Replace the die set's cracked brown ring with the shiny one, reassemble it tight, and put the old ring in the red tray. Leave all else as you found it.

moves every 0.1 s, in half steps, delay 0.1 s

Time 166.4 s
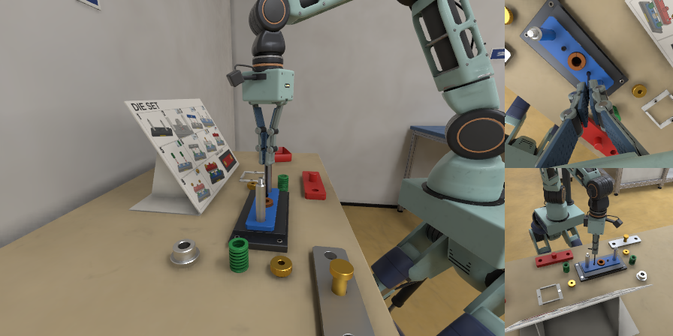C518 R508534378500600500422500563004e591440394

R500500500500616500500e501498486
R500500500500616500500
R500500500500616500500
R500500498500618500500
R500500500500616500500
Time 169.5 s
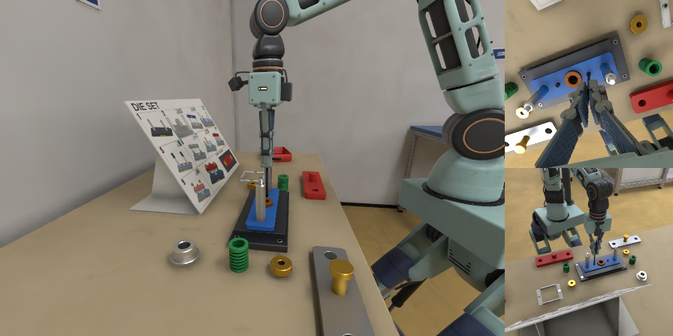C518 R509535378500600500516500599004e591439390

R500504500500382500500
R500504500500382500500
R500504500500380500500e496508530
R500502500500382500500
R500502500500382500500
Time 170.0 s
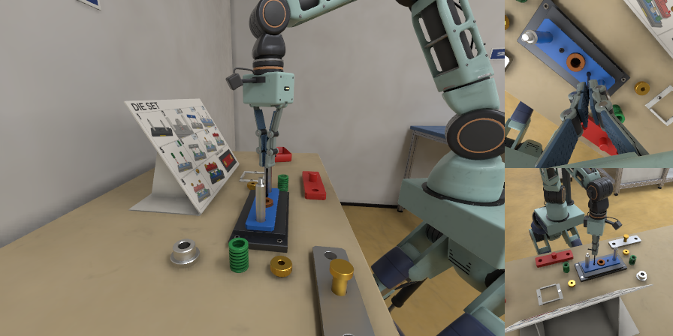C518 R509535378500600501419499559004e591440395

R500502500500382500500
R500502500500382500500e494514538
R500502500500382500500
R500502500500382500500
R500502500500382500500
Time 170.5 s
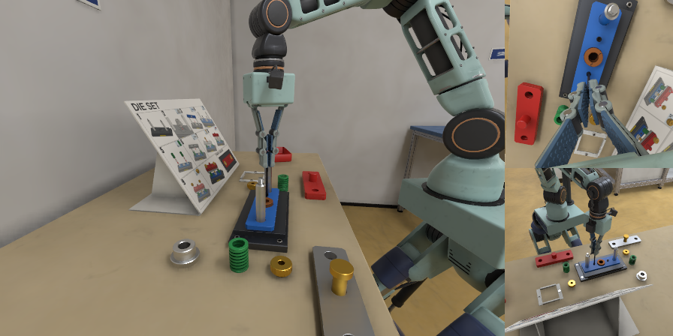C518 R509535378499600501411500455004e590443404

R498502500500384500500e485528550
R498502500500392500500
R500502502498430500500
R500502502498474500500
hold
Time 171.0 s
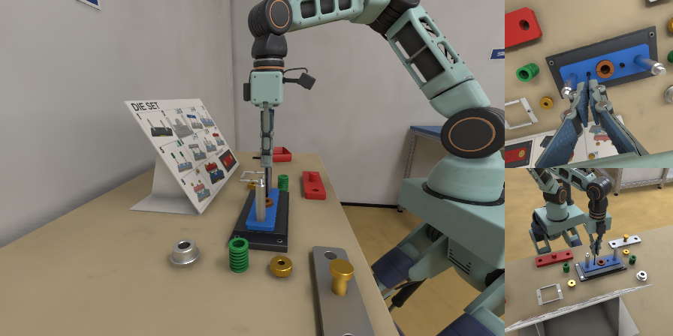C518 R508535378499600500485500401004e587449415

hold
R500490500500506500500
R500474500500516500500
R500452500502540502500
R500436500501568504500
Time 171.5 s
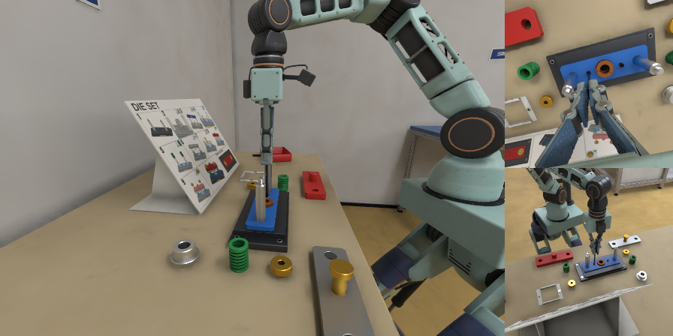C518 R508533378499600500481500402004e588448414

R499424504499590506500
R500422510496602507500
R498438528494604509500
R496456546494606509500
R496480567492608508500
